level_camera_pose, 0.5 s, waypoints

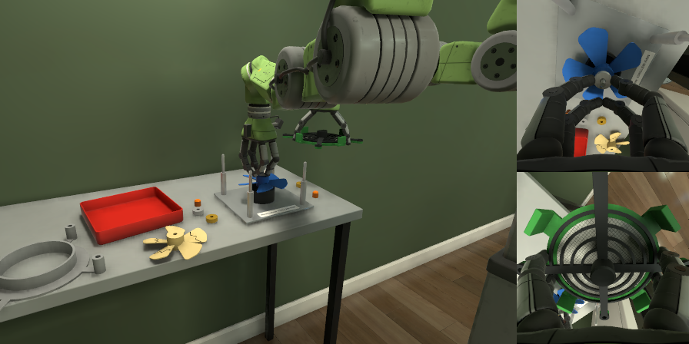R 205 235 1020, 0 100 0, 97 0 -26, 126, tips 18 -81 142, 18 81 142, -18 82 142, -18 -81 141. L 4 287 846, 0 100 0, 70 0 -72, 19, tips 18 17 146, 18 -18 146, -18 -7 143, -18 6 143. Base. Camera 1205, 1 32 95, 100 -2 0
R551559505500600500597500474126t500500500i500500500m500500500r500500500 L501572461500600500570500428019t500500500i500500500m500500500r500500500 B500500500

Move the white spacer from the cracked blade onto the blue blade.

Rt499519506i502475508m502476508r502521507 L501572461500600500570500428025t500504500i500496500m500496500r500504500
